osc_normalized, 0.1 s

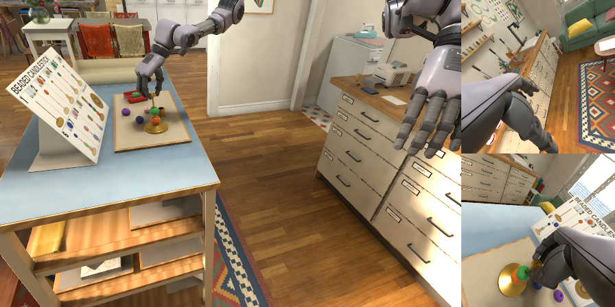R 457 -330 155, -1 0 -100, 98 -18 0, 17, tips 15 31 124, 22 63 125, 5 63 125, -12 42 56, -28 39 51. L 593 424 332, 0 0 -100, -100 0 0, 96, tips 15 12 123, 26 -105 124, 5 -106 125, -16 -106 122, -40 -102 103. Base. Camera 1092 346 542, -72 -38 -58, -51 86 6

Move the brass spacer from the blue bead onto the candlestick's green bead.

[0.003, 0.000, -0.073, 0.000, 0.000, 0.000, 0.94, 0.000, 0.000, 0.000, 0.000, 0.000, 0.000, 0.000, 0.000, 0.000, 0.000, 0.000, 0.000, 0.000, 0.000, 0.000, 0.000, 0.000, 0.000, 0.000, 0.000, 0.000, -1.00, 0.000, 0.000, 0.000, 0.000, 0.000, 0.000, 0.000, 0.000, 0.000, 0.000, 0.000, 0.000, 0.000, 0.000, 0.000, 0.000, 0.000, 0.000]
